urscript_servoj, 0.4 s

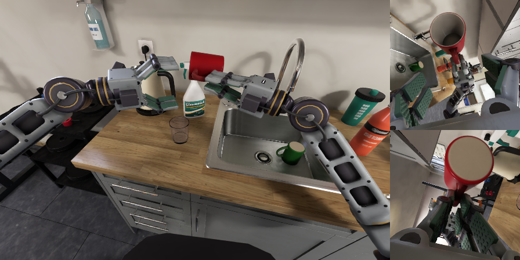R joints 32 34 -26 125 -94 35 67, 537 9 484, 38 92 11, 6 9 -99, 14. L joints 25 65 -14 132 -69 31 58, 506 113 486, 44 -90 -6, -5 -9 99, 98. Torso joints 332. Camera 109 11 685, 75 9 -66, 12 -99 0
servoj([0.5622, 0.5997, -0.4556, 2.1735, -1.6424, 0.6090, 1.1623]) # right
rq_move(224) # right
servoj([0.4407, 1.1366, -0.2424, 2.3078, -1.2057, 0.5457, 1.0139]) # left
rq_move(32) # left
set_torso([0.332])

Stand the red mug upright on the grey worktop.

servoj([0.5606, 0.5979, -0.4550, 2.1730, -1.6389, 0.6057, 1.1522]) # right
rq_move(254) # right
servoj([0.5871, 1.0863, -0.3832, 2.2826, -1.3191, 0.5404, 1.1171]) # left
rq_move(141) # left
